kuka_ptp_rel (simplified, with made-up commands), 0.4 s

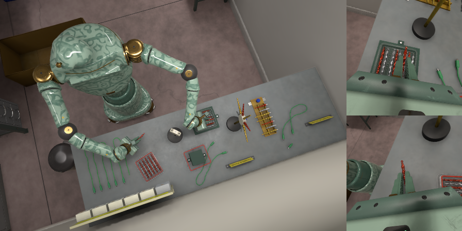R joints 93 0 -119 54 -47 66 -111, 497 89 78, -33 57 -75, 86 50 0, 7. L joints 95 56 -118 78 84 -95 -26, 513 562 76, 1 67 -75, 100 -1 1, 9. Torso joints 303. Base. Camera 670 263 1463, -18 6 -98, 30 95 1

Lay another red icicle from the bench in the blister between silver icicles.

R: PTP_REL {A1 0.04, A2 0.05, A3 0.00, A4 0.13, A5 0.00, A6 -0.08, A7 0.06}
R: GRIP(5.2)
L: PTP_REL {A1 -4.07, A2 -1.89, A3 0.09, A4 -4.08, A5 -2.49, A6 4.67, A7 -1.00}
L: GRIP(6.6)
